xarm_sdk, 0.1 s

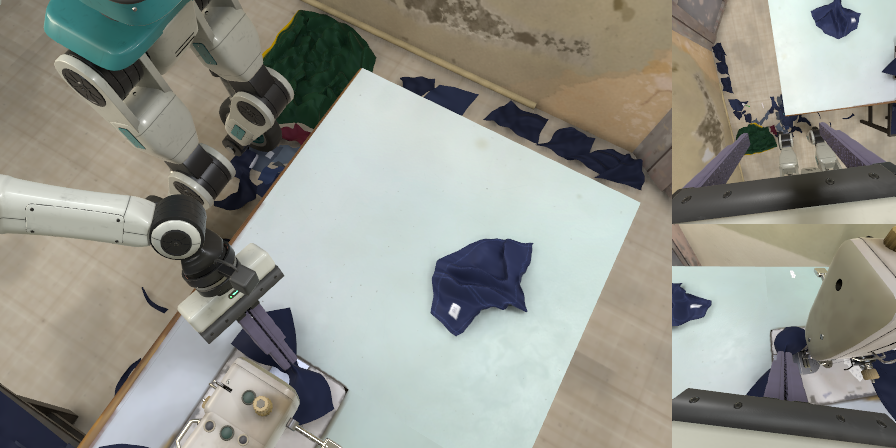R 580 -438 822, 60 -15 -79, -25 -97 -1, 2. L 440 100 1111, 0 0 -100, 0 -100 0, 128. Camera 730 -544 1677, -21 34 -92, 86 52 0
right.set_servo_cartesian([579.5, -437.6, 822.4, -179.6, -38.0, -14.6])
right.set_gripper_position(13)
left.set_servo_cartesian([439.8, 100.2, 1111.1, 180.0, 0.0, 0.0])
left.set_gripper_position(850)

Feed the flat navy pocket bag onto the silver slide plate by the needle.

right.set_servo_cartesian([580.0, -444.3, 801.4, -179.7, -38.1, -14.8])
right.set_gripper_position(1)
left.set_servo_cartesian([439.9, 100.2, 1111.1, 180.0, 0.0, 0.0])
